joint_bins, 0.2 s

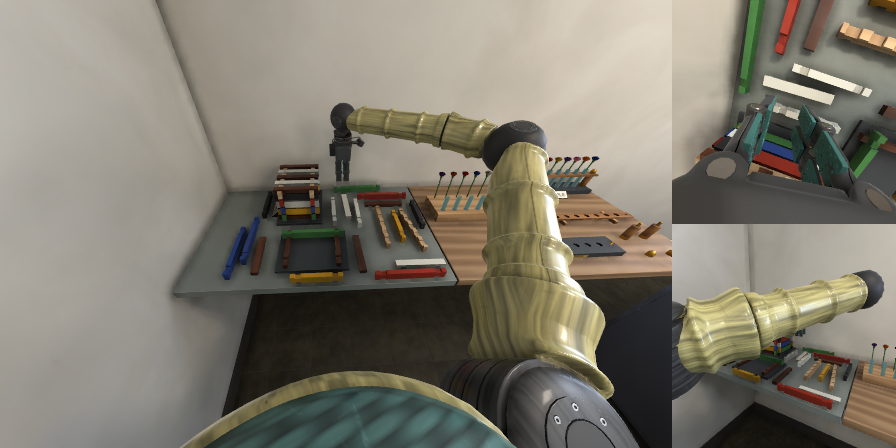R joints 110 53 70 85 95 82 -37, 861 -428 170, 14 -7 -99, -91 38 -15, 33. Torso joints 544. Base. Head -26 41. Camera 126 -39 621, 68 -33 -66, -44 -90 0

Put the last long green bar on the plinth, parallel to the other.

121 127 126 111 125 117 113 75 128 128 128 128 128 128
